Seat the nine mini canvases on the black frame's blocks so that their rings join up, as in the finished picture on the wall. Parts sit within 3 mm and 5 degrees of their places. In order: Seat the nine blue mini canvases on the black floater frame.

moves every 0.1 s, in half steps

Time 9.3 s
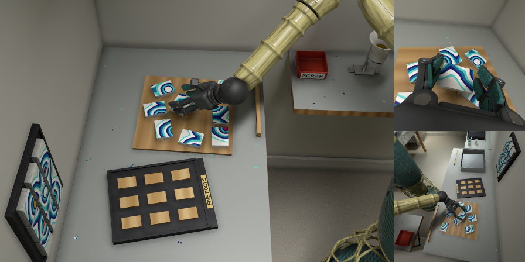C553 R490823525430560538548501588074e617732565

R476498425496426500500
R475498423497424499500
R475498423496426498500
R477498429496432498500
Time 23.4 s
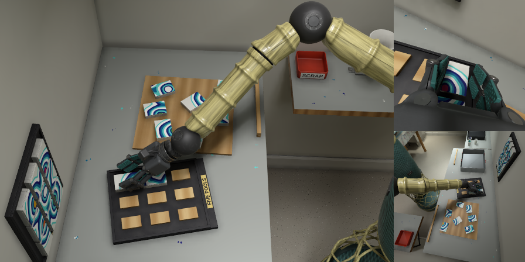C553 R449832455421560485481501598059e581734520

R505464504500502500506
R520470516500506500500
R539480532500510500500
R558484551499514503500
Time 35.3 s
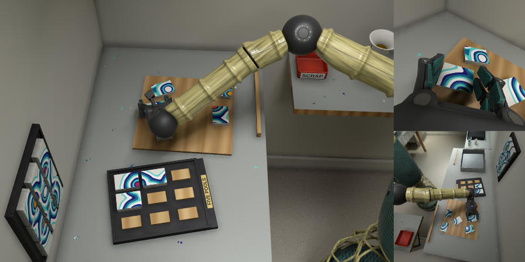C553 R466835529481557580597500523074e577750523

hold
hold
R500488500
R500476500
R500464500
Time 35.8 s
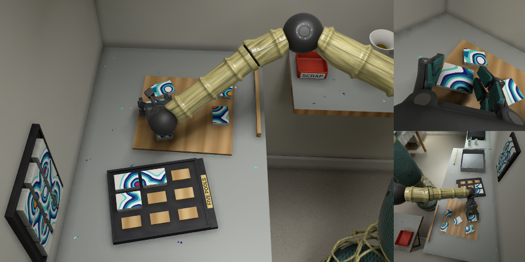C553 R466832529481558580597500523074e578748524

R501460497500498500500
R504470488500488500500
R508484476500472500500
R513488461498456501500
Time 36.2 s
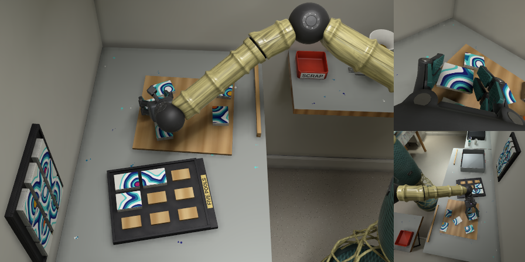C553 R467826525469557576593500538074e581741527

R517488449498444501500
R521490440497436499500
R522494434496430498500
R521496432496426498500
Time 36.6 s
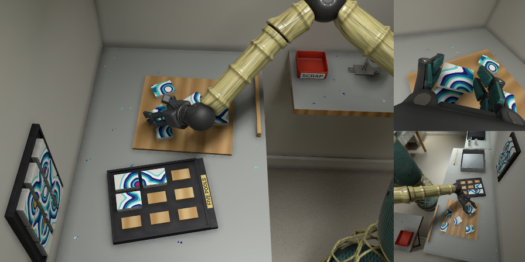C553 R472824511437558552564500577074e592731538

R521496432496426498500
R523496431497426499500
R523498431497426499500
R521498432496426498500
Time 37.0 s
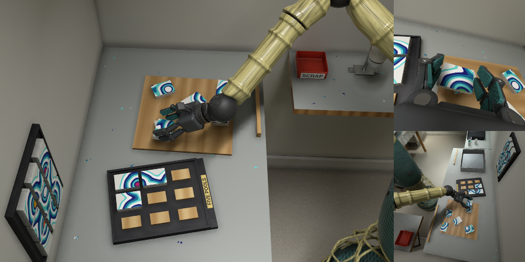C553 R477824496420559511514501599074e604728551

R521498432496426498500e537486529
R520498431496426498500e523476507
R522500430498426497500
R520500431499426498500
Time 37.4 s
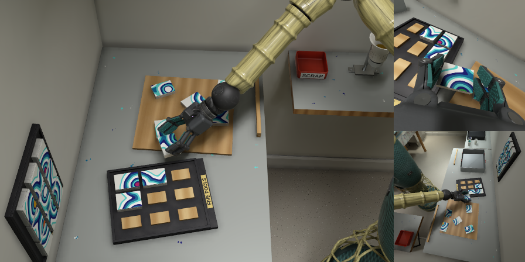C553 R482824481428561467460502592074e609723553

R519500432499426498500
R519500432500426496500
R521502432501428497500
R520504431501428497500
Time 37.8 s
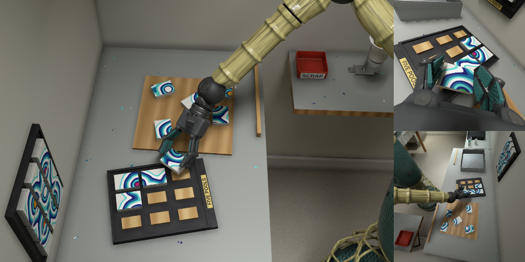C553 R487824466456562434418503557074e602716540

R520508433501426497500e443522444
R518508432501426497500e440534443
R520508431501428497500e437542438
R518510439502436499500e443542439
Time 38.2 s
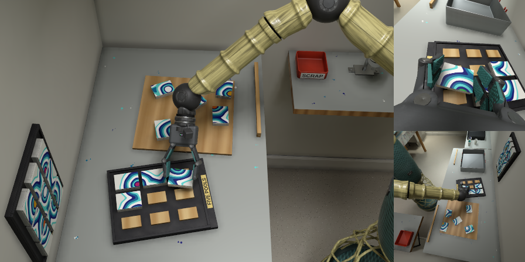C553 R491826452498563422400504507074e590722527

R513510449502448499500
R508510464502464499500
R505508478500478500500
R504502491500490500500
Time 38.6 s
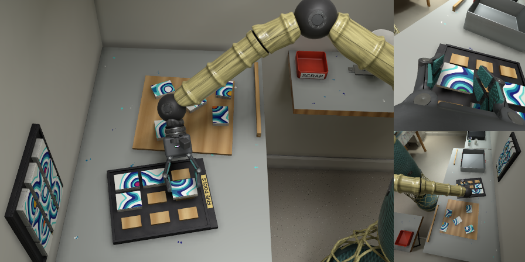C553 R493828445517563424402505483074e582728518

hold
hold
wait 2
R500500500
R499504498
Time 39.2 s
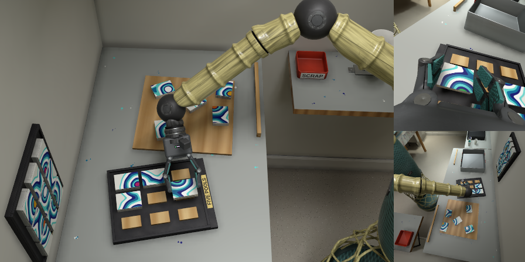C553 R493828445517563425402505482074e582728517

R497510499500498500500
R497512499
R499512498
R502510499
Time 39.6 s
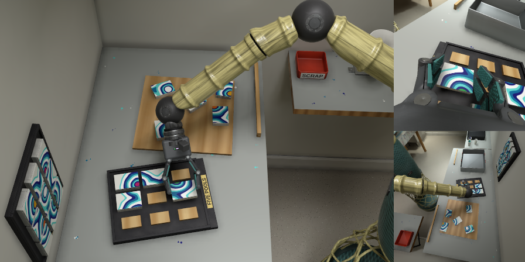C553 R493830445518563425402505482074e581730517

R500508500
R500508500
R500506500
R501504502498500501500
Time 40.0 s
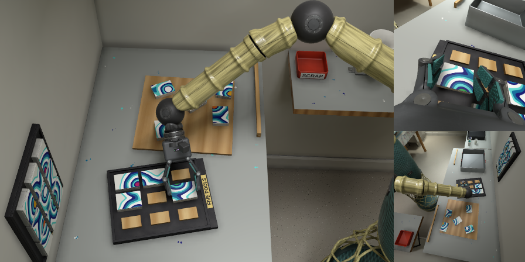C553 R493832445517563425402505481074e580732517

R501504502
R502506503492500503500
R502508503485500507500
R502510503487500506500
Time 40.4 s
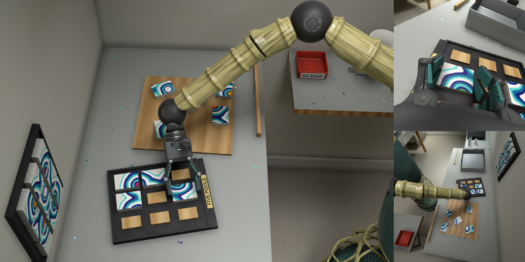C553 R493834446515558420402500481074e581735521

R501508502
R501506497498500501500
hold
hold
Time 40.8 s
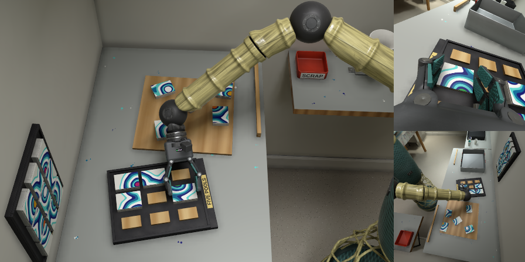C553 R493835446515557419402499481074e581737523

R500500500500500500510
R500500500500500500504
hold
hold
R500498500
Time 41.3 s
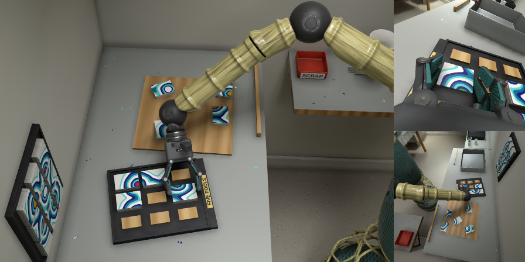C553 R493835446515557419402499481079e581737523

R500488500
R500474500
R500464500
R500462504500500500486
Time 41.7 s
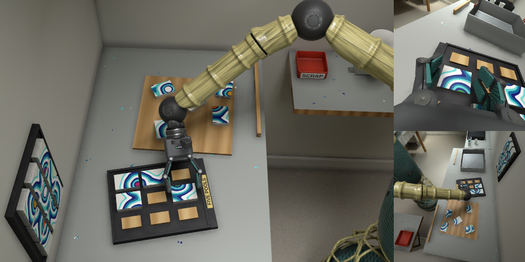C553 R493830446515557419402499481079e582734523

R494468520502500499500
R486478542
R480484567503500501500
R474486587
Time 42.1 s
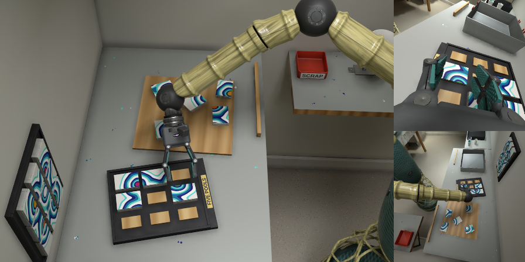C553 R490825455515558420402500482065e584732525

R470488599503500501500
R469496605503500501500
R467500606504500500500
R467502606504502500500
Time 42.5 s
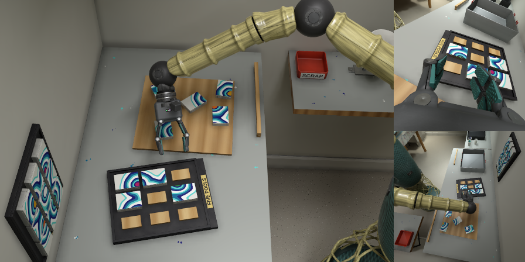C553 R484823478515560421402500482065e584738529

R468504607504502502500
R470508602504500502500
R474514590504500500500
R476516572
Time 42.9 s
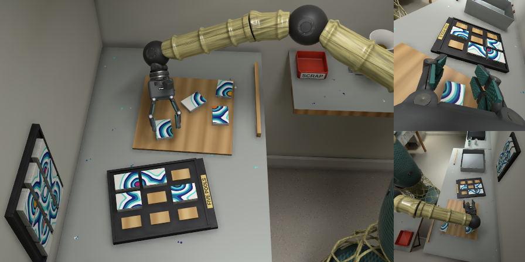C553 R477825500514562423402500482065e582748531

R484514546
R490512525501500502500
R496508509
hold
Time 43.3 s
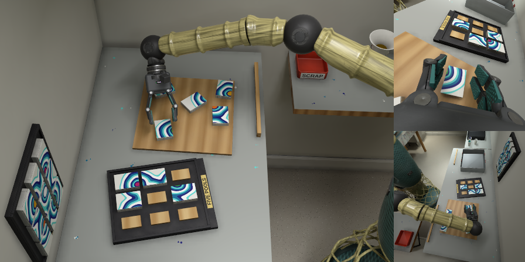C553 R475827508514563423402500482065e580755531

hold
R500498500
hold
hold
R500508500
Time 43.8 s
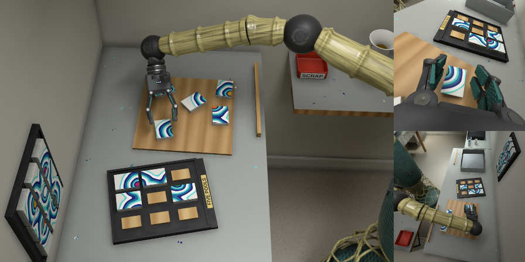C553 R475827508513563423402500482065e580755531

R498524501
R498532501
R498532501
R500524500
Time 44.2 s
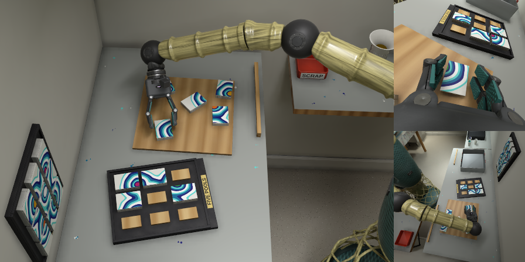C553 R474834508514563423402500482065e579760530

R502516499
R502508499
R501504502
R500500500502500499482
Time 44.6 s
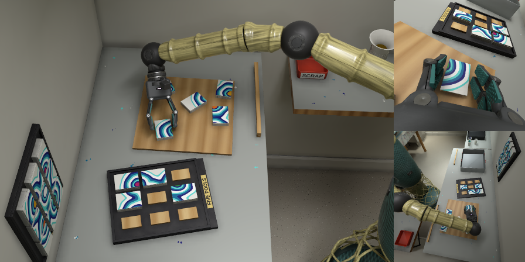C553 R474836508513563424402500482065e579761530

hold
hold
hold
hold
hold
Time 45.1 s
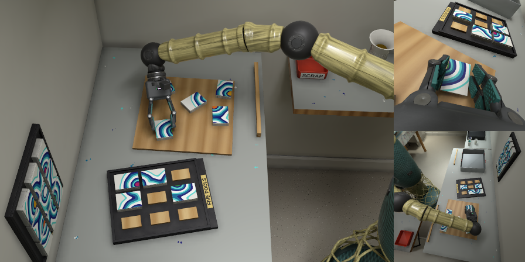C553 R474835508514563424402500482054e578761530

R500488500
R500476500
R500464500
R501460497500502500500e512476511
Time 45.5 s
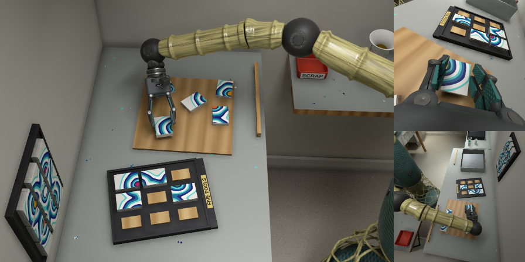C553 R474830508514563424402500483054e579758530

R504468488500512500500e522454524
R509480478500524500500
R514482465502538499500
R517484452501550497500
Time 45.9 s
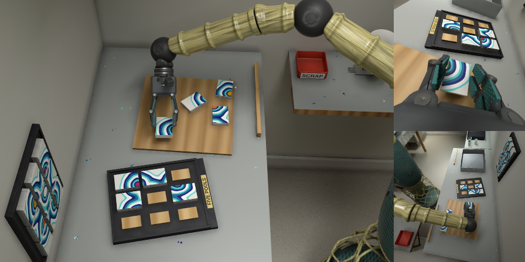C553 R476825502497564423400501505054e586744537

R522486441501560497500
R524490437502564496500
R525492435502566496500
R524496433501566497500
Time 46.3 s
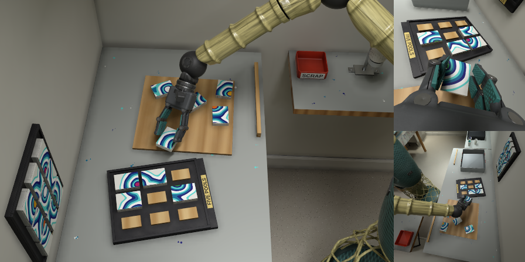C553 R481824488463565433414503551054e600721541

R524500433501566497500
R525502435500566496500
R524506433500566496500
R525510435500564496500
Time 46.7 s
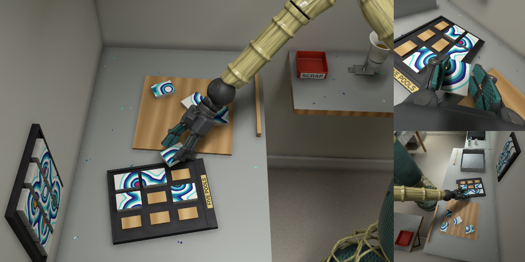C553 R487824473437566459449506586054e606711540

R521512444498558497500e492518505
R516514454499548498500e482528502
R510512468499534498500
R508510479499522498500
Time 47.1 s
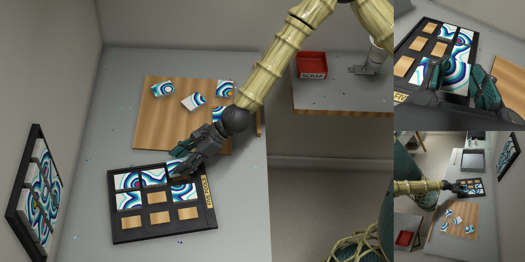C553 R490827464428567480480508598054e603716540

R504506491500510500500
hold
hold
hold
hold
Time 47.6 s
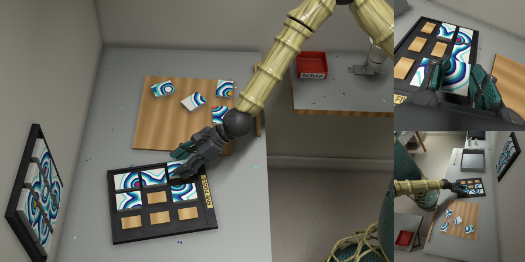C553 R490828464428567482482508598054e602717540

R499504498
R501508497
R501510497
R502512499
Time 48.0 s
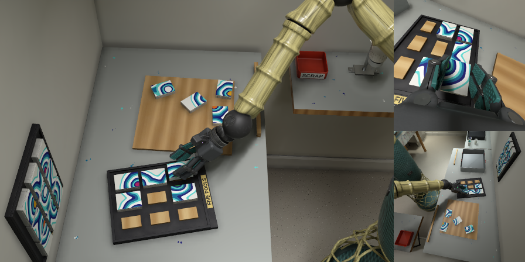C553 R490829463428567482482508598054e601718540

R500512500
R500510500
R502508499
R501506497
